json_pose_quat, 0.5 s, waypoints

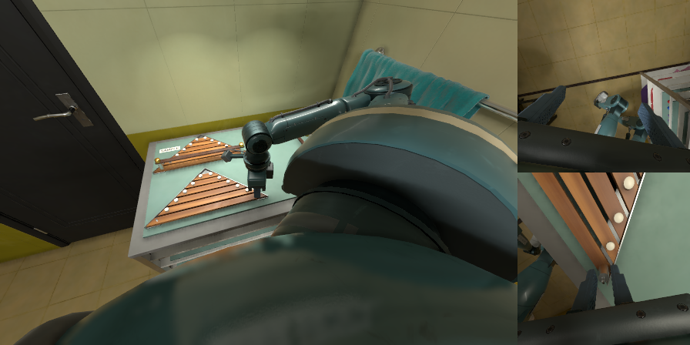R 287 -312 50, 0 0 -100, 62 -78 0, 22. L 302 435 237, 1 0 -100, 52 -85 0, 110. Base. Head -51 48. Camera 79 -61 502, 42 -52 -75, -78 -63 0
{"right": {"position": [0.287, -0.312, 0.050], "rotation": [0.002, 0.944, 0.330, 0.000], "gripper": 0.022}, "left": {"position": [0.302, 0.435, 0.237], "rotation": [0.000, 0.963, 0.270, 0.005], "gripper": 0.110}, "base": [0.000, 0.000, 0.000], "head": [-0.891, 0.842]}

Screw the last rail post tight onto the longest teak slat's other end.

{"right": {"rotation": [0.002, 0.944, 0.331, 0.000], "gripper": 0.009}}
